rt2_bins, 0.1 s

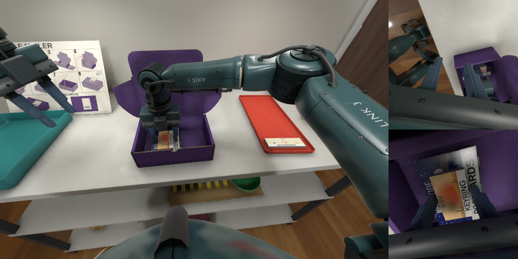R 463 53 840, 0 0 -100, 2 -100 0, 58. L 393 256 1007, 2 -20 -98, 90 -43 10, 37. Base. Head -6 42. Camera 112 -9 1190, 74 -8 -67, -10 -99 0

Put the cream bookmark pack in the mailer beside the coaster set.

0 127 128 137 128 128 128 120 128 128 128 128 128 128 170 128 128 128 128 128
